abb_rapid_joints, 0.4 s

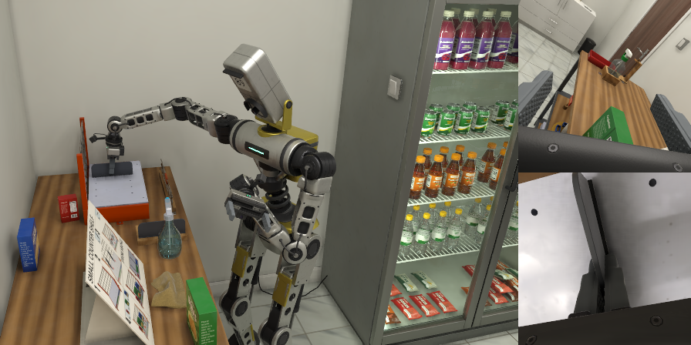R joints 73 96 -89 67 -81 68 -3, 298 -692 947, 13 -7 -99, -45 -89 0, 3. L joints 11 0 -41 136 -89 -102 -121, 361 239 1133, 57 82 -6, 77 -50 39, 104. Torso joints 462. Base. Camera 1222 1125 1849, -64 -64 -41, -72 69 4
T_ROB_R: MoveAbsJ [72.9,96.0,-88.9,66.7,-81.4,67.9,-3.4], vmax, fine, tool0;
T_ROB_R: g_MoveTo 3.3;
T_ROB_L: MoveAbsJ [10.6,-0.1,-41.0,136.2,-88.6,-101.8,-121.1], vmax, fine, tool0;
T_ROB_L: g_MoveTo 103.6;
Set_torso [462.0];
Set_base [0.0,0.0,0.0];

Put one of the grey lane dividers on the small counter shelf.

T_ROB_R: MoveAbsJ [72.5,95.6,-89.5,66.3,-80.9,67.0,-3.5], vmax, fine, tool0;
T_ROB_R: g_MoveTo 0.0;
T_ROB_L: MoveAbsJ [10.7,-0.2,-41.1,136.1,-88.7,-101.8,-121.1], vmax, fine, tool0;
